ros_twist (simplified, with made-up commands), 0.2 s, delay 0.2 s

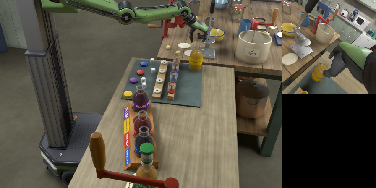R 752 4 193, -1 14 -99, 99 13 0, 32, tips 15 15 125, 15 79 126, 6 44 74, -10 40 66. Base. Camera 526 -1524 941, -5 81 -59, 100 5 -1

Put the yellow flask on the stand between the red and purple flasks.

twist: {linear: {x: 0.001, y: -0.005, z: -0.051}, angular: {x: 0.01, y: 0.00, z: -0.03}}
gripper: {position: 0.032}
thumb: {thumb_x: 0.000, thumb_y: 0.000, thumb_z: 0.000}
index: {index_x: 0.000, index_y: 0.000, index_z: 0.000}
middle: {middle_x: 0.000, middle_y: 0.000, middle_z: 0.000}
ring: {ring_x: 0.000, ring_y: 0.000, ring_z: 0.000}
cmd_vel: {linear: {x: 0.000, y: 0.000}, angular: {z: 0.00}}
